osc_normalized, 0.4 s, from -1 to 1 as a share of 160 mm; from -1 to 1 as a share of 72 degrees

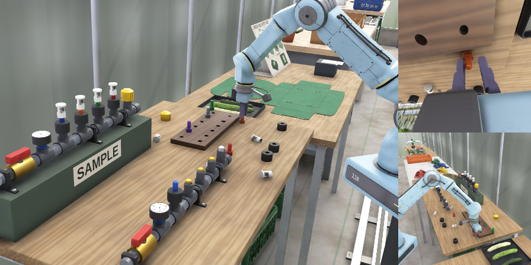R 360 -474 35, 0 0 -100, -70 -71 0, 24. Base. Camera 1078 882 571, -35 -86 -37, -93 36 5

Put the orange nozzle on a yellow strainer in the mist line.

[-0.002, -0.001, -0.010, 0.000, 0.000, 0.000, 0.72, 0.000, 0.000, 0.000]
